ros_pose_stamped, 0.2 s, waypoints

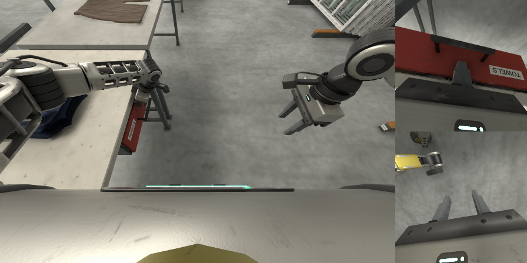R 313 -268 892, 0 9 -100, 100 -1 0, 50. L 511 271 743, 0 51 -86, -100 1 1, 0. Base. Head 0 62. Camera 104 -1 1230, 47 0 -88, 0 -100 0
right_pose: {position: {x: 0.3130, y: -0.2682, z: 0.8917}, orientation: {x: -0.709, y: -0.703, z: -0.032, w: 0.030}}
right_gripper: {position: 0.0500}
left_pose: {position: {x: 0.5110, y: 0.2714, z: 0.7430}, orientation: {x: -0.678, y: 0.685, z: 0.190, w: 0.187}}
left_gripper: {position: 0.0000}
base: {forward: 0.0000, left: 0.0000, turn_left: 0.000}
head: {pan: -0.001, tilt: 1.082}

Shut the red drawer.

right_pose: {position: {x: 0.3131, y: -0.2675, z: 0.8920}, orientation: {x: -0.709, y: -0.703, z: -0.032, w: 0.029}}
left_pose: {position: {x: 0.5121, y: 0.2861, z: 0.7438}, orientation: {x: -0.679, y: 0.680, z: 0.198, w: 0.195}}
